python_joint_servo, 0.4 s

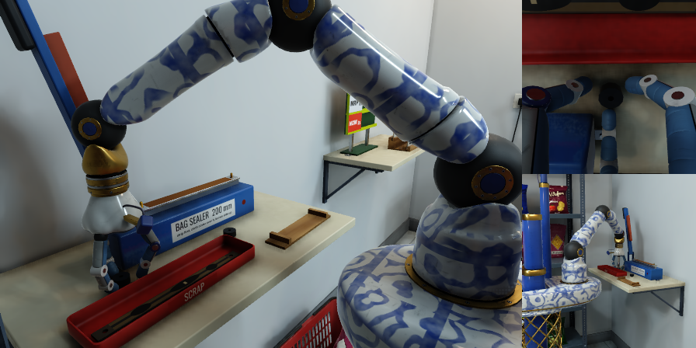R joints -27 44 14 80 -11 57 -18, 503 320 869, -1 0 -100, 48 88 0, 42, tips 0 -29 147, 25 14 147, -25 14 147. Torso joints 491. Base. Camera -2 558 1194, 61 -74 -29, -77 -64 -1
arm.servo_j([-0.463, 0.775, 0.248, 1.399, -0.194, 0.998, -0.317])
arm.gripper.move(0.042)
arm.move_thumb(0.000, -0.029, 0.147)
arm.move_index(0.025, 0.014, 0.147)
arm.move_middle(-0.025, 0.014, 0.147)
torso.move(0.491)
base.move(0.000, 0.000, 0.000)

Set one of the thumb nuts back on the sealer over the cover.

arm.gripper.move(0.024)
arm.move_thumb(0.000, -0.022, 0.146)
arm.move_index(0.017, 0.010, 0.146)
arm.move_middle(-0.017, 0.010, 0.146)
